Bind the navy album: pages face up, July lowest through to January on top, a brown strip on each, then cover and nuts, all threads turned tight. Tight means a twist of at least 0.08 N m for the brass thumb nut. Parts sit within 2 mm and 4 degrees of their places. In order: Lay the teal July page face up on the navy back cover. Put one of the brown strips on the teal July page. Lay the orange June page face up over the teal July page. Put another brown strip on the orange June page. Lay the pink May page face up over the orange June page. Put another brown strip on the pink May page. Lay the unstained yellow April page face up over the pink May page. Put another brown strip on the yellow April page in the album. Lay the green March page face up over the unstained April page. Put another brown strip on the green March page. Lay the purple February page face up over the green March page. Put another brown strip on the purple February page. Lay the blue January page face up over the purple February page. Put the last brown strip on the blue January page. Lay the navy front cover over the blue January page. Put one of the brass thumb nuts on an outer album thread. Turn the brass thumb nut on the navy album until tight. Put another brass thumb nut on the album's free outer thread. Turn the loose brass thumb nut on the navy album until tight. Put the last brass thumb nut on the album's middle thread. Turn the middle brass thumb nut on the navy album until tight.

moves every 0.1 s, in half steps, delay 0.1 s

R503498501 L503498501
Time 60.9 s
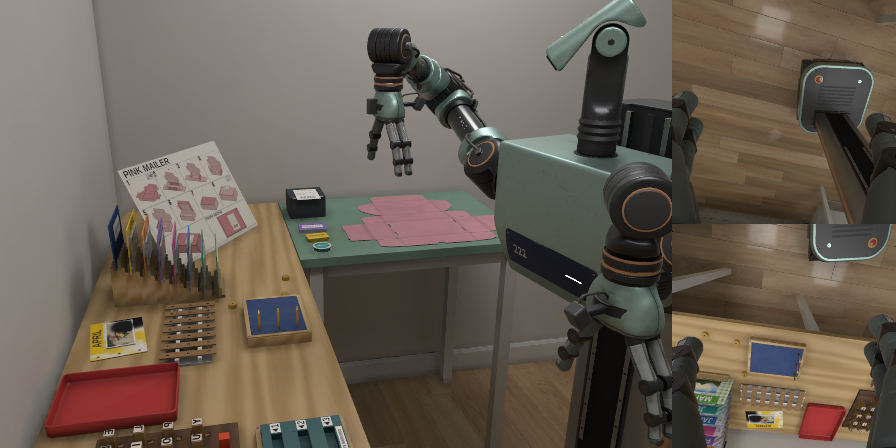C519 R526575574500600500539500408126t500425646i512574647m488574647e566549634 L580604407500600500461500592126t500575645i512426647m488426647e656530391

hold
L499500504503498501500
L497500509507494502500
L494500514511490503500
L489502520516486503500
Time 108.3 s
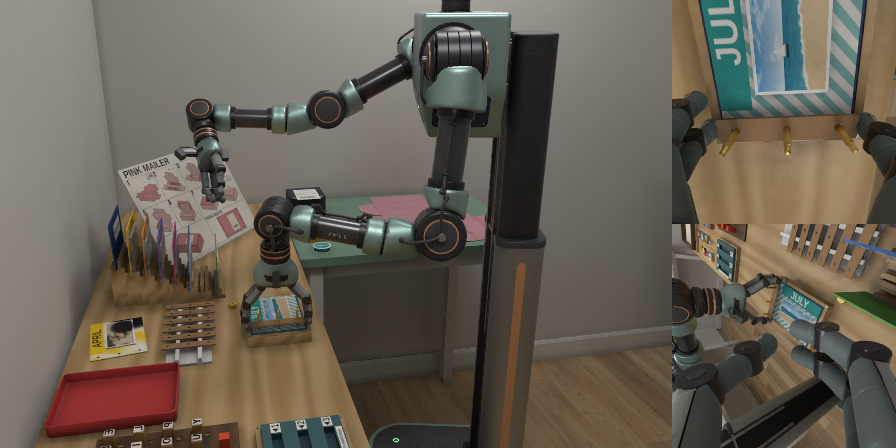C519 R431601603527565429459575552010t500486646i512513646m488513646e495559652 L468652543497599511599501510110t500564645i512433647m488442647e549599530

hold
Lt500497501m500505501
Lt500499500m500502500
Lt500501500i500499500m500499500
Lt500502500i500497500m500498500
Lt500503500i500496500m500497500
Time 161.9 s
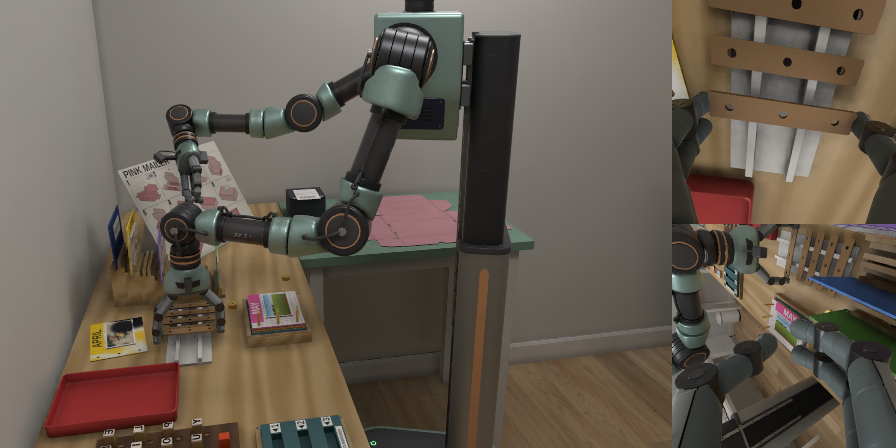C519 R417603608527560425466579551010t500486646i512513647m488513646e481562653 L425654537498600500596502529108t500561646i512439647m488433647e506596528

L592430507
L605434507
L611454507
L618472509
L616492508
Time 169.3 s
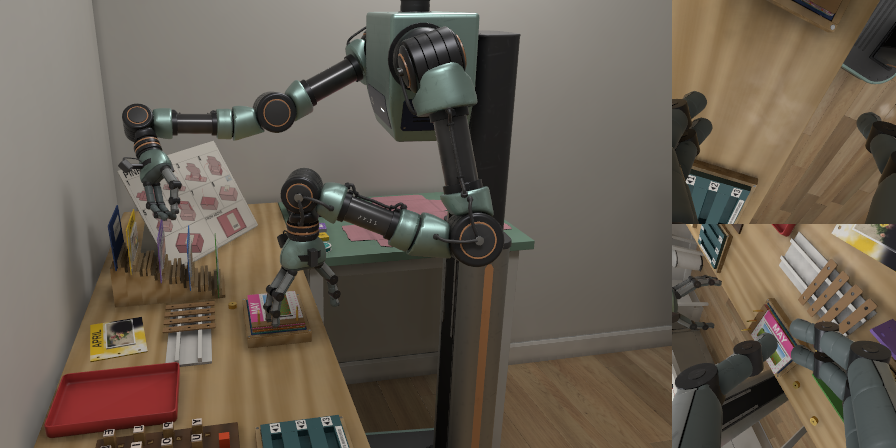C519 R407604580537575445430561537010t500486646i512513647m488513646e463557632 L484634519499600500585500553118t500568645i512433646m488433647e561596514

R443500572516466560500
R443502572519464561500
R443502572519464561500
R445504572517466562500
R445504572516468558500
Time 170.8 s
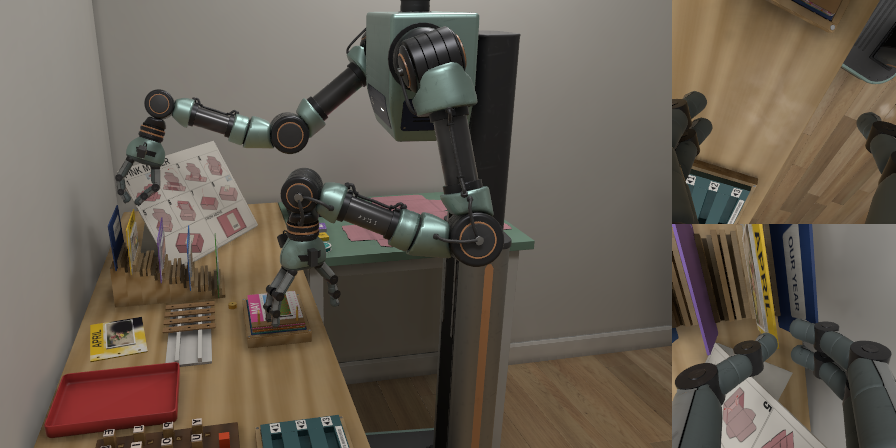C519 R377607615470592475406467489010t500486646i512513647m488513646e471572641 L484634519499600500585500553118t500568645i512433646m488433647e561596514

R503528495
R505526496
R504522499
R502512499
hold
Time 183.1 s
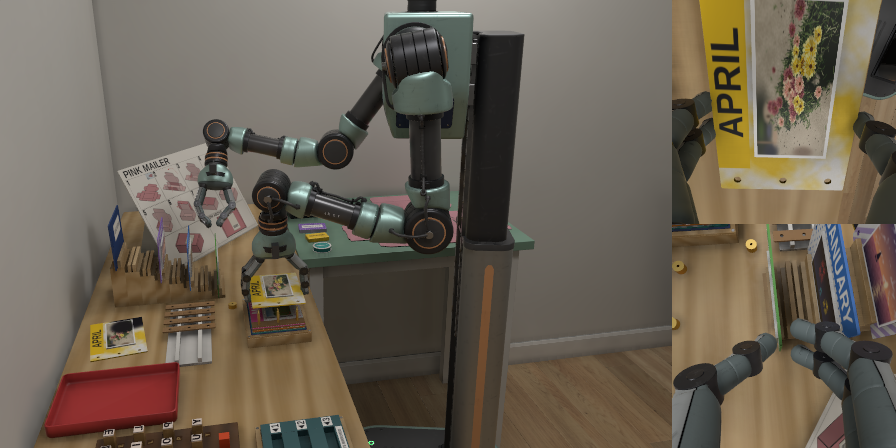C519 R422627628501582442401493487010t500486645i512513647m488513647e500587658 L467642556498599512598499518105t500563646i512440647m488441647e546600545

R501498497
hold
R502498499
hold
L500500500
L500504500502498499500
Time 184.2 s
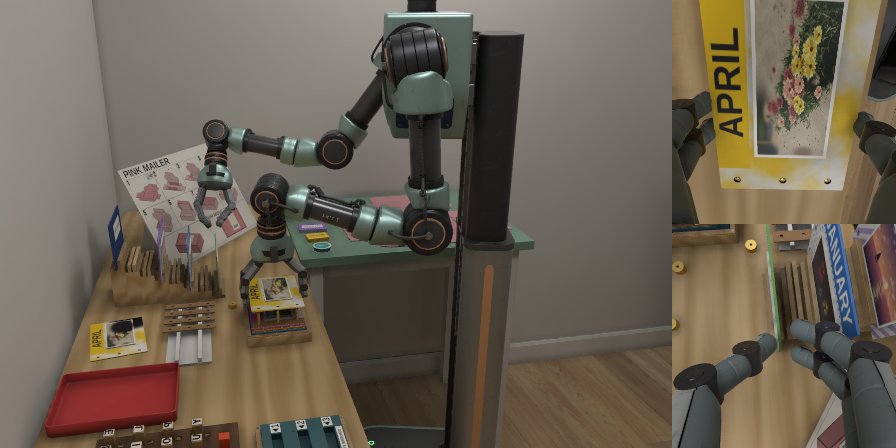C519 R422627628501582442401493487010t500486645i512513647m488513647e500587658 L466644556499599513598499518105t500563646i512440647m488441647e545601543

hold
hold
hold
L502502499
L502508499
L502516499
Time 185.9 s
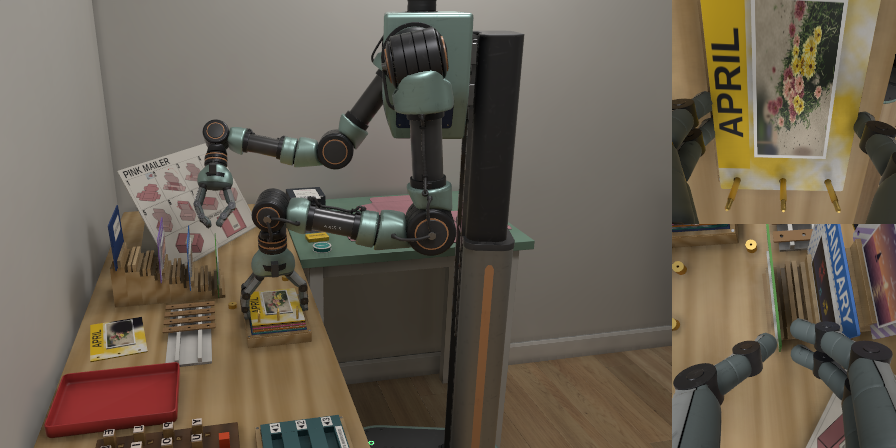C519 R422627628501582442401493487010t500486645i512513647m488513647e500587658 L466652556498599513598499518106t500563646i512440647m488441647e547600543

Lt500503500i500496500m500496500
L502498499t500504500i500495500m500494500
Lt500502500
hold
hold
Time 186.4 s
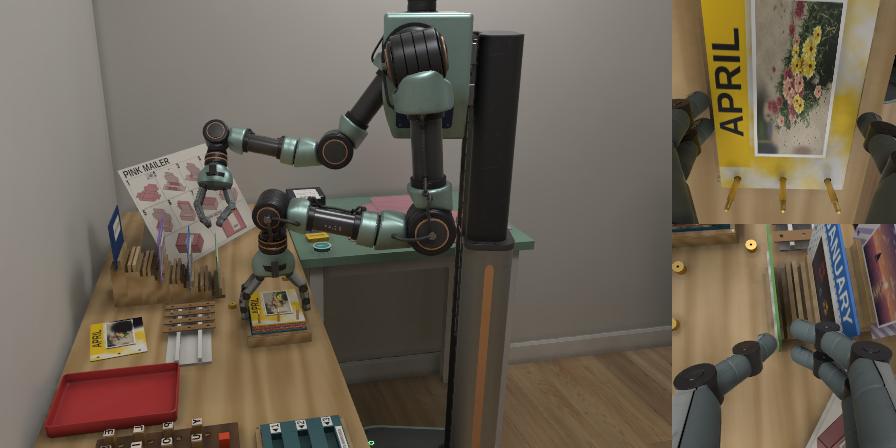C519 R422627628501582442401493487010t500486645i512513647m488513647e500587658 L466652556498599513598499518118t500569646i512433647m488434647e547600542

hold
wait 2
R505506496499500503500 L497478499
R506514494 L487460498
R508520493499500504500 L460452492497498499500
R506518494 L430460484494494500500
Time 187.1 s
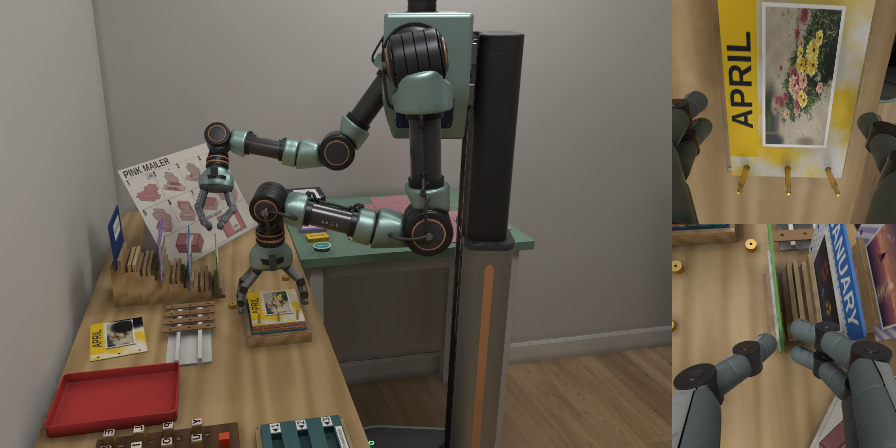C519 R422629627501581442401492487010t500486645i512513647m488513647e501588658 L464647555498599513598499519118t500569646i512433647m488433647e545601542

R505518494 L406476479491494499500
R502518493 L393490479491492499500
R503516495 L388500478491492499500
R505514494 L392506477490492501500
R505510496499500503500 L406514479490494501500
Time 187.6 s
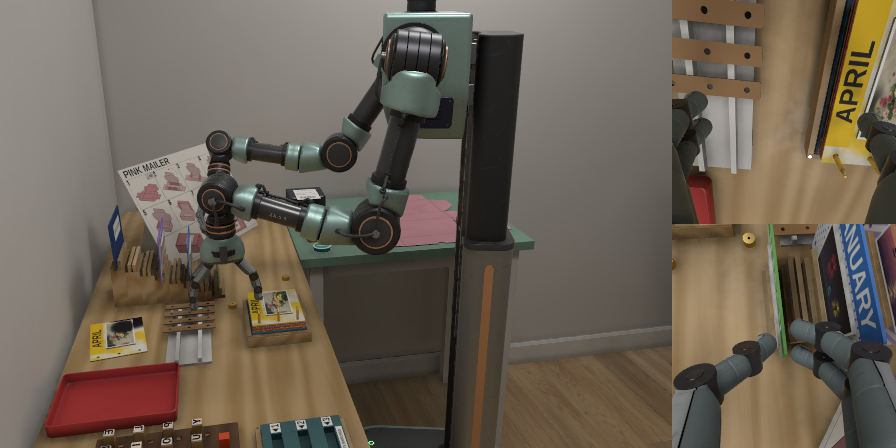C519 R423633626500581442401491487010t500486645i512513647m488513647e503589657 L441643550499600507597499524118t500569646i512433647m488433647e520599541

R505510496 L417520482492494500500
L442526489494496502500
L467524494
L485516498
hold
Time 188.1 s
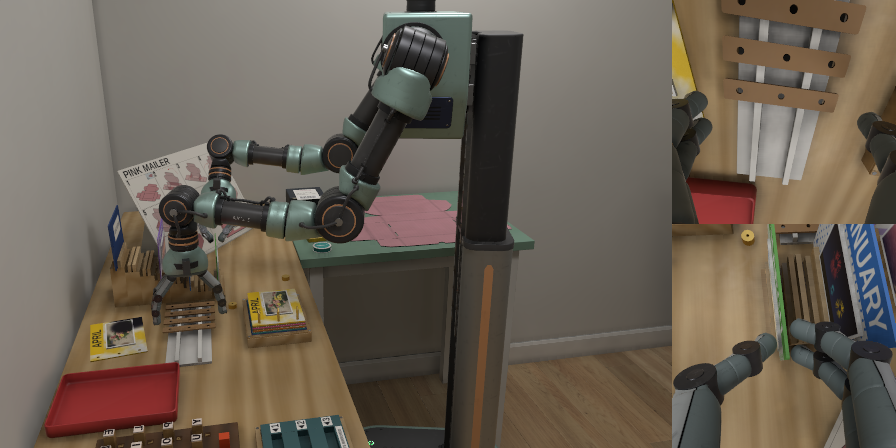C519 R423636625499581441401490487010t500486645i512513647m488513647e504589656 L422649546499600501596501528118t500569646i512433647m488433647e503593541

hold
hold
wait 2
R500498500
hold
hold
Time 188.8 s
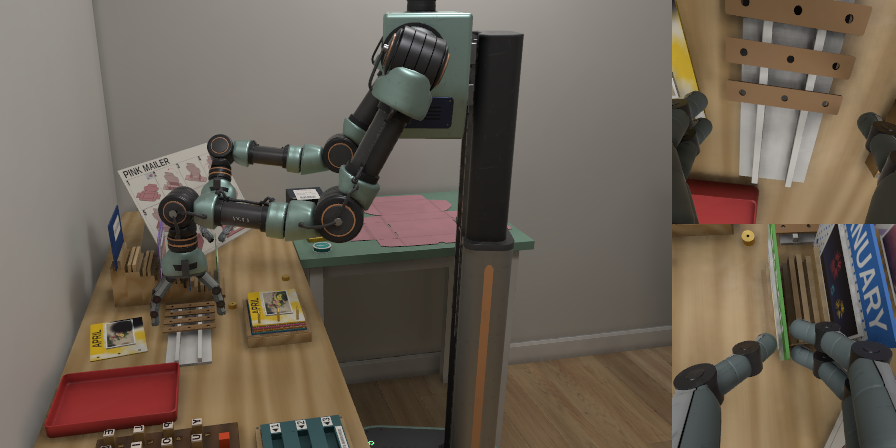C519 R423636625499581441401490487010t500486645i512513647m488513647e504589656 L422650546498600501596501528118t500569646i512433647m488433647e502593541

hold
Rt500505500i500495500m500494500 L502516499500498500500
L502534499
Rt500505500i500495500m500494500 L502540499
Rt500505500i500494500m500495500 L500534500498500501500
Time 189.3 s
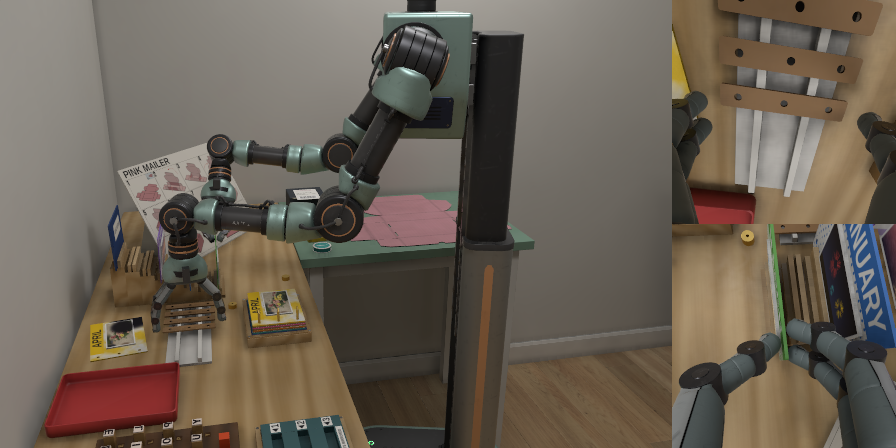C519 R423636625499581441401490487004t500489645i512510647m488509647e504589656 L422653546499600501596501529118t500569646i512433647m488433647e502593541

Rt500503500m500498499 L503518501
R503498501t500507497i500495498m500493497 L503504501500500500500
Rt500514492i500490494m500488493
Rt500520489i500486492m500484492
Rt500518489 Lt500497500i500505500
Rt500518490i500486493m500484492 Lt500495501i500509502
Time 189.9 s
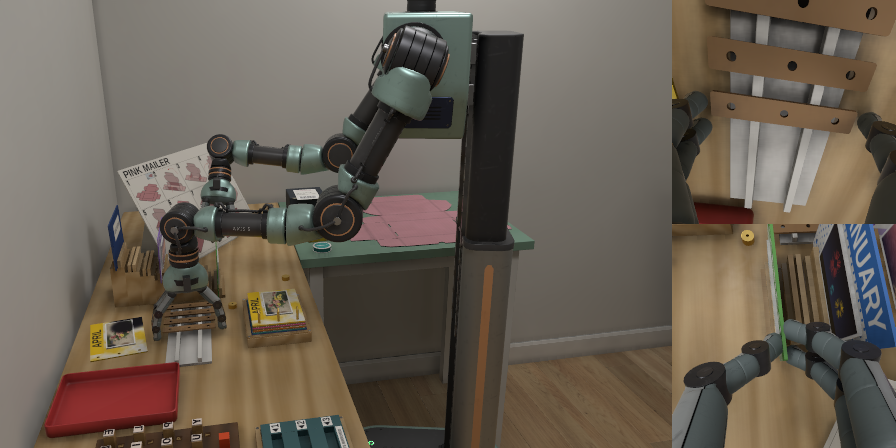C519 R423636625499581441401490487000t500492645i512506646m488506646e504589656 L422658546499600500596501529118t500569646i512433647m488433647e502593542

Lt500495501i500509501
Lt500495501i500508501
Lt500496500i500506500
Lt500497500i500507500
Li500509501
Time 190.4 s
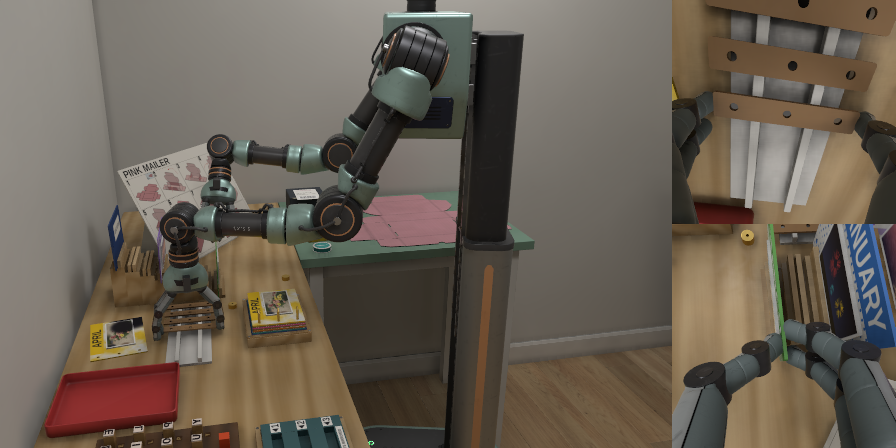C519 R423636625499581441401489487000t500493645i512506646m488506646e504589656 L422658546499600500596501529110t500564646i512441647m488433647e502593542

Lt500496500i500508501
Lt500494501
Lt500493501
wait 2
R502490499 L506474500
R502480499502500499500t500516492i500487494m500485494 L515452500
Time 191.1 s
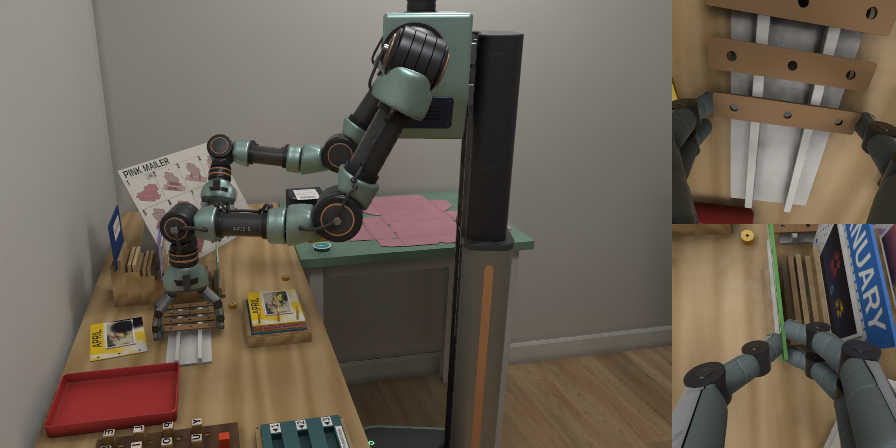C519 R423636625499581441401489487000t500493645i512506646m488506646e504589656 L422658546499600500596501529109t500564645i512442647m488433647e502593542

R502472499m500486494 L551446495
R504468499t500515492i500488494 L589450489
R504460499 L617454485
R504456499 L622454483501500497500
R502458499 L627456484
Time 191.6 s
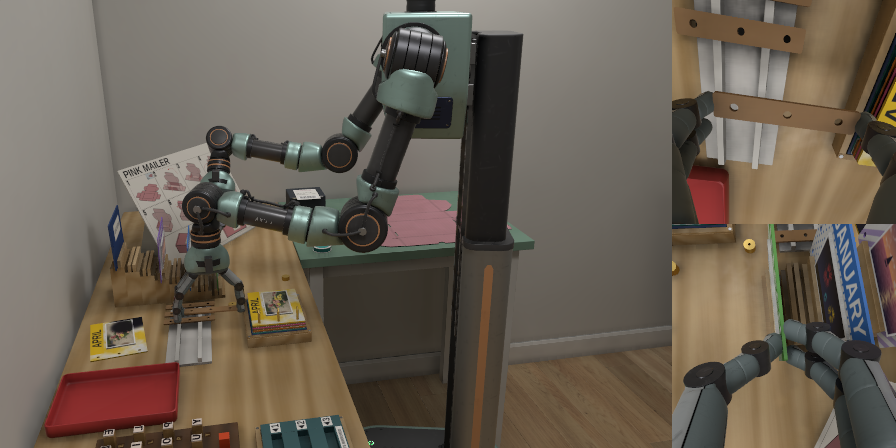C519 R423630625499582442401490487000t500492645i512506646m488506647e503589656 L434647545498600500596502529109t500564645i512442647m488433647e517598539

R500464500t500515493m500487494 L621460485
R502474499i500489495 L613470488
R503480501 L599484488499498496500
R503490501 L563510493
L524530497
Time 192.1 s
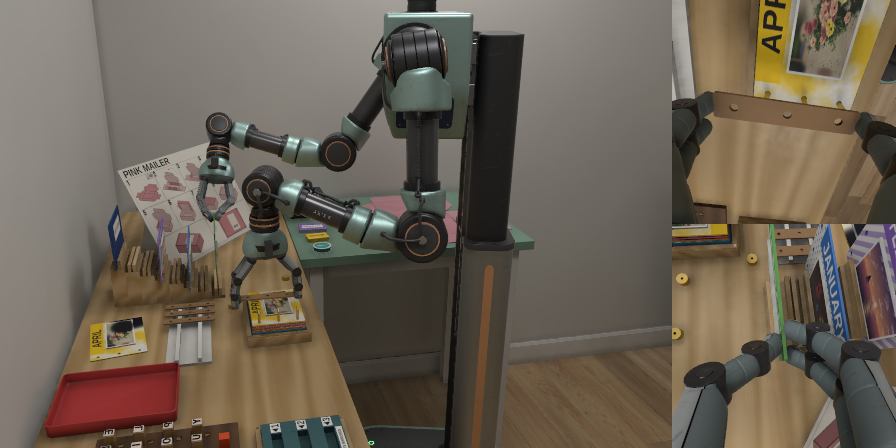C519 R423621625499582442401490487000t500492645i512506646m488506647e502588655 L466637541499600500596500529109t500564645i512442647m488433647e543600530

L503526501502500499500
hold
hold
L504498499
hold
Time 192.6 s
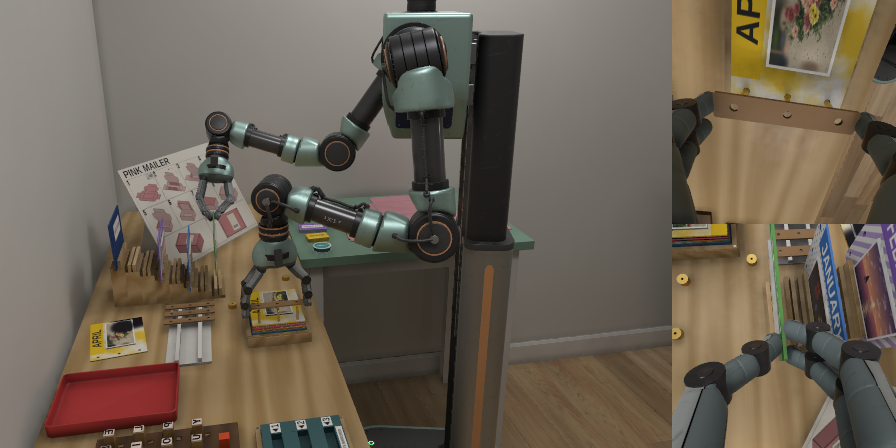C519 R423621625499582442401490487000t500492645i512506646m488506647e502588655 L469642540500600501595499530109t500564645i512442647m488433647e546599529

hold
L501502502
L501506502498500501500
L503508501
L503508501
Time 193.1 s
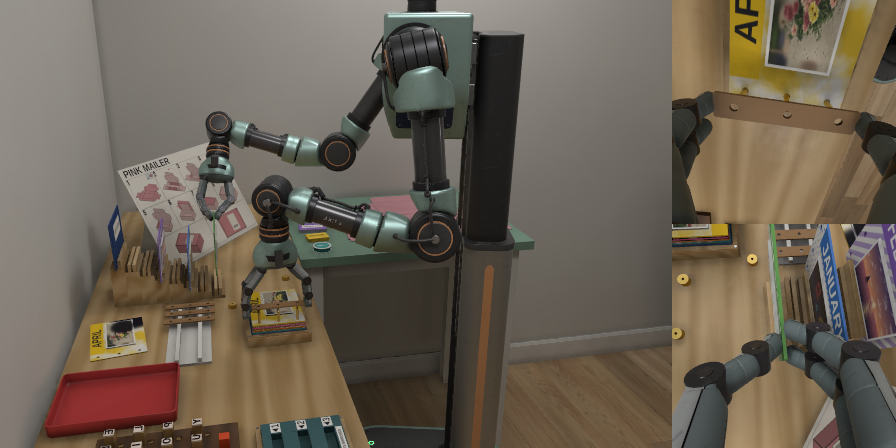C519 R423621625499582442401490487000t500492645i512506646m488506647e502588655 L469642540500600501595500530109t500564645i512442647m488433647e547599530

L502506499
L502506499
hold
hold
hold
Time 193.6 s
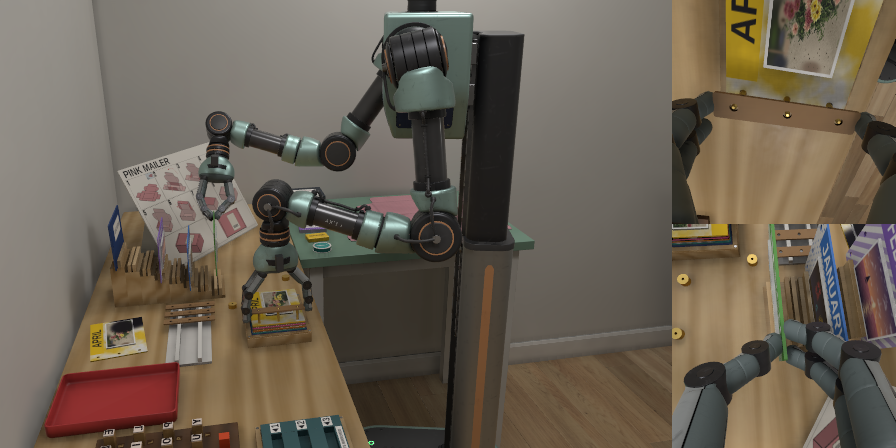C519 R423621625499582442401490487000t500492645i512506646m488506647e502588655 L469645540500600500595500530109t500564645i512442647m488433647e547599530

L503502501
L503506501
L503514501
L503520501
L503522501
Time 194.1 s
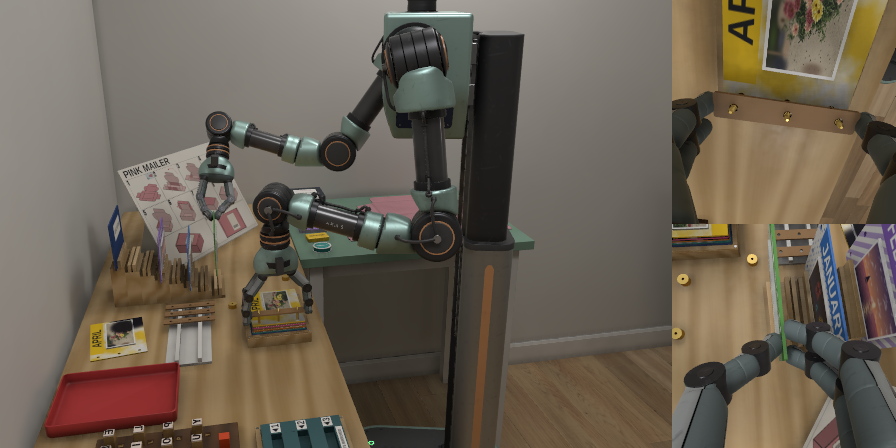C519 R423621625499582442401490487000t500492645i512506646m488506647e502588655 L469647540500600500595500530109t500564645i512442647m488433647e548599531

L502520499
L502512499
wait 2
Lt500496501i500506501
Lt500499500i500502500
Lt500501500i500499500m500499500
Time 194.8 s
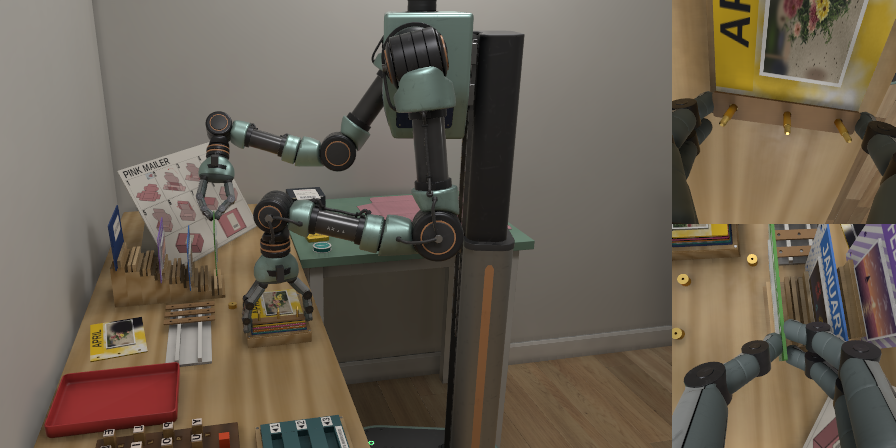C519 R423621625499582442401490487000t500492645i512506646m488506647e502588655 L469650540500600500595500530109t500564645i512442647m488433647e548599531

Lt500502500i500498500m500497500
Lt500503500i500497500
Lm500501500
Lt500502500i500495500m500503500
R502498499499500498500 L503494501i500495500
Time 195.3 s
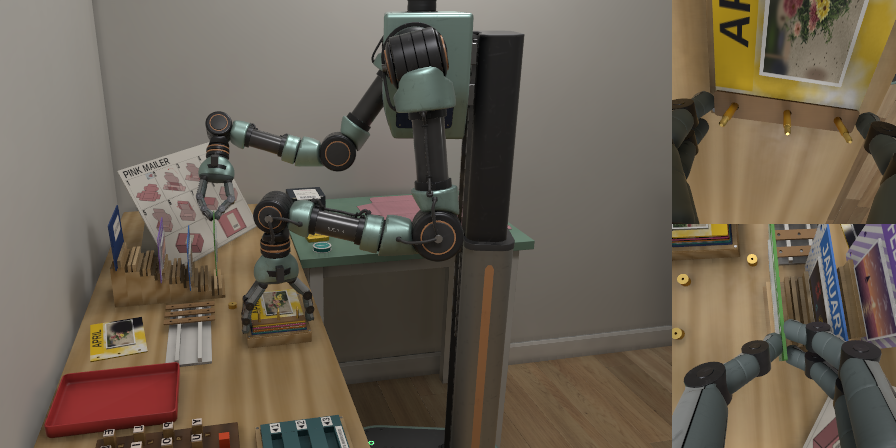C519 R423621625499582442401490487000t500492645i512506646m488506647e502588655 L470651540500600500595500530115t500567645i512439647m488430647e548599531

R501494491499506490500 L503474501
R500490481500514479500 L497450503501502502500
R497486470501522468500 L474434517505514509500i500499500m500499500
R496486461500528460500 L450426534510526518500
R495484458498534453500 L430426551515534527500
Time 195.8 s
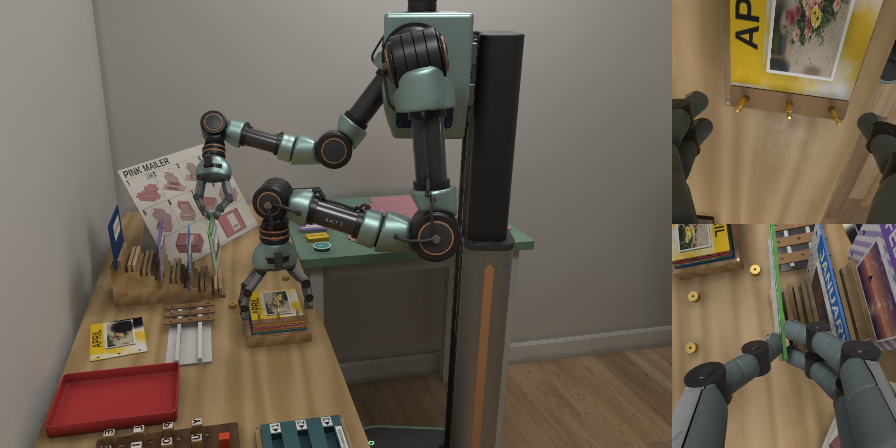C519 R423620622504581442400500494000t500492645i512506646m488506647e498585653 L469644541499600501596501528118t500568645i512434647m488434647e546600531

R497484457499536450500 L421430556518538530500
R496482455499536448500 L418432559518542532500
R496482455499536448500 L418432559518542532500
R496482455499536448500 L418436559518542532500
R498482454500536448500 L416438560518542532500
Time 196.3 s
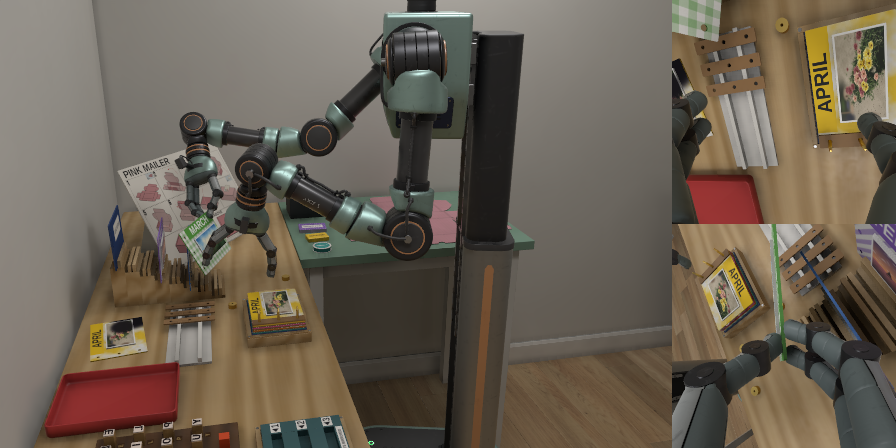C519 R421616610522575437416547526000t500492645i512507646m488506647e488576649 L446624556476595521596526494119t500568645i512433647m488433647e533601536

R498484459500534452500 L417446557518542532500
R499484465500530458500 L424458553517538528500
R500488473499522469500 L447482537513526521500
R502490480499516477500 L466502525509516514500
R503494491 L488508510504508507500
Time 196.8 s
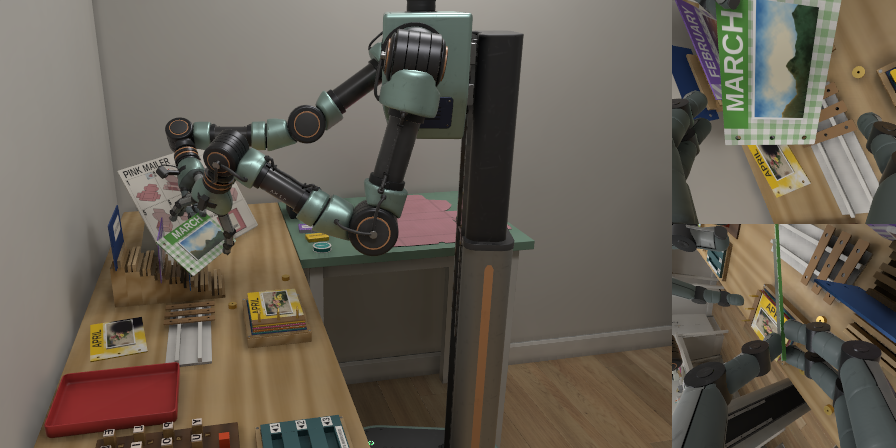C519 R420612599532564430450574545000t500492645i512507646m488506647e482567648 L426612571465582544580551469119t500568645i512433647m488433647e518599538

L499502504
R504496501500500500500
R503498501
hold
hold
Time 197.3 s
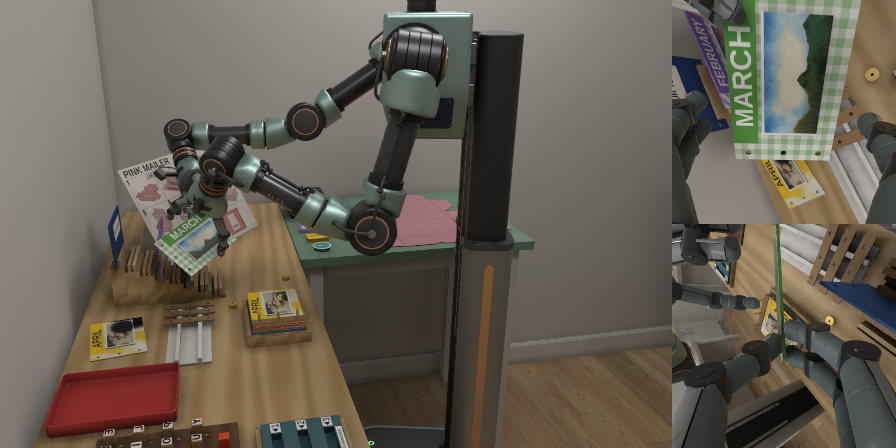C519 R421611598532562429456577547000t500492645i512507646m488506647e481566648 L424613572464580547578554467119t500568645i512433647m488433647e518599538

hold
hold
R507496502
hold
hold
hold
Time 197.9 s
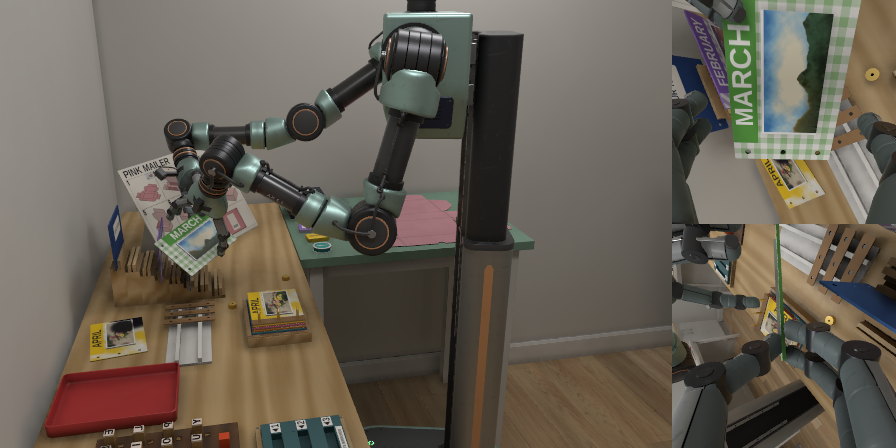C519 R421611598532562429456577547000t500492645i512507646m488506647e481567648 L424613572464580547578554467119t500568645i512433647m488433647e518599538

L496518508507502502500
L488538514511502503500
L486542517509502503500
L488530516505502503500
R504498501 L493516513
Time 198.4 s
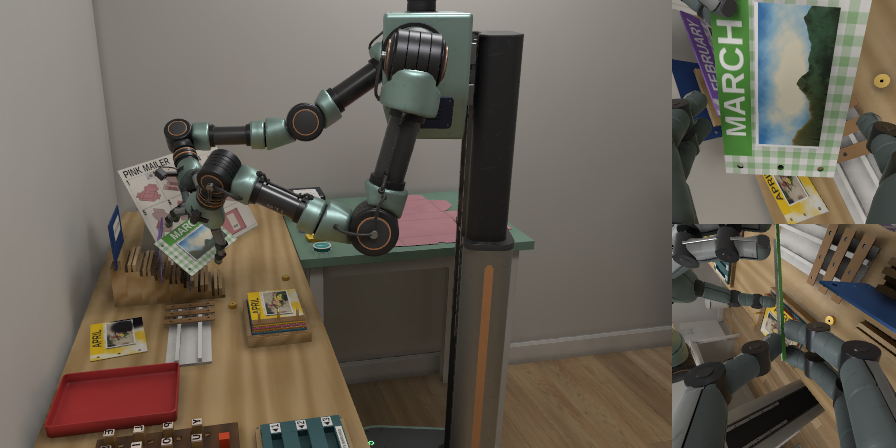C519 R421611598532562429456577547000t500492645i512507646m488506647e481567648 L422619574464578551577556469119t500568645i512433647m488433647e519599538

hold
hold
hold
Lt500494500i500508500m500508500
Li500510500m500510500
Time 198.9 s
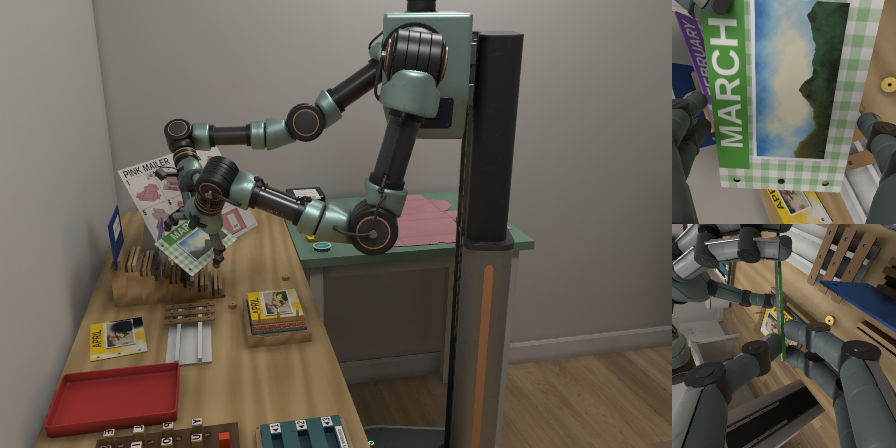C519 R421611598532562429456577547000t500492645i512507646m488506647e481567648 L421622576463577553576557470118t500568645i512433647m488433647e519599539

Li500505500m500504500
Lt500501500i500499499m500504499
Lt500499501i500501500m500501500
Lt500495502i500505501m500504501
Lt500490502i500507501m500505501
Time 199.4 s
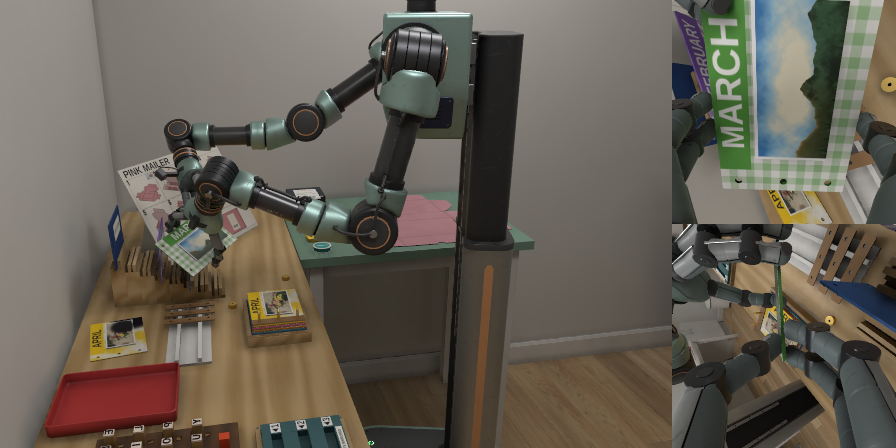C519 R421611598532562429456577547000t500492645i512506646m488506647e481567648 L421622576463577553576557470108t500565646i512439646m488440646e519599539

Lm500506501
Lt500490501i500509501m500508501
hold
Lm500508501
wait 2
Rt500508496i500495497m500494497
Rt500500499i500499500m500499500
Rt500498500i500501500m500501500
Rt500497500i500503500m500503500
Rt500497500i500504500m500504500
Rt500496500i500505500m500506500
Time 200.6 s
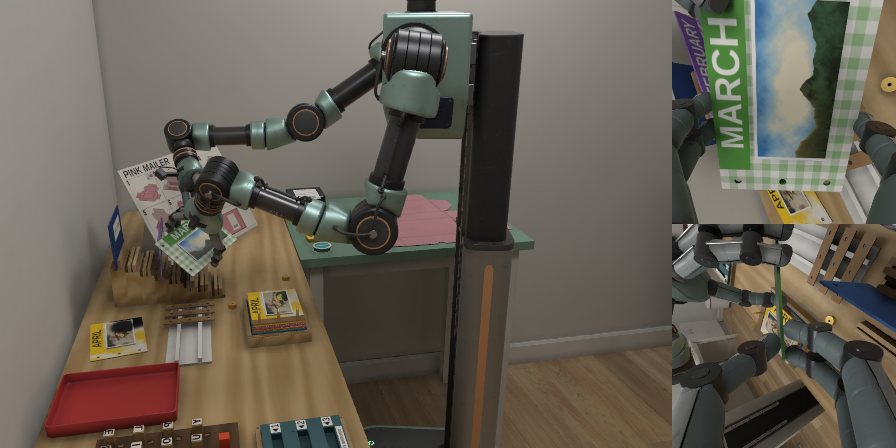C519 R421611598532562429456577546002t500489645i512508646m488508647e481567648 L421622576463577553576557470105t500563646i512440647m488441647e519599539

Rt500497500
hold
hold
hold
R499490511 L506502494499498498500
R490476528501498504500 L516510485499496496500
